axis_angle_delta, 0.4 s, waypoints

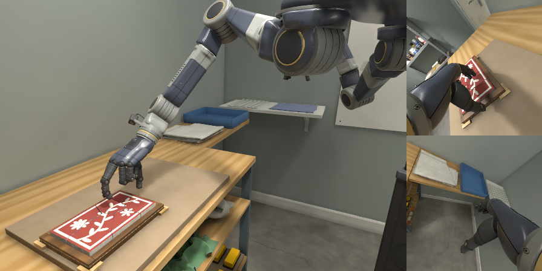R 508 -326 1177, 0 0 -100, 100 0 0, 96, tips 15 -12 123, 21 106 124, 4 106 125, -13 107 122, -28 104 102. L 367 517 933, -7 14 -99, 32 -93 -15, 79, tips 14 0 125, 24 -94 126, 6 -94 126, -10 -40 66, -21 -40 59. Base. Camera -235 653 1253, 81 -51 -29, -54 -84 0

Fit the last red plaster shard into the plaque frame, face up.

right position: 0.0 0.0 0.0; rotation: -0.16 -0.99 -0.04 0.1
left position: -5.8 0.2 5.0; rotation: -0.19 -0.02 -0.98 16.1; gripper: 9.4; thumb: 0.1 0.6 0.0; index: 0.0 -0.7 0.0; middle: 0.0 -0.8 0.0; ring: 0.0 0.0 0.0; little: 0.0 0.0 0.0
base: 0.0 0.0 0.0
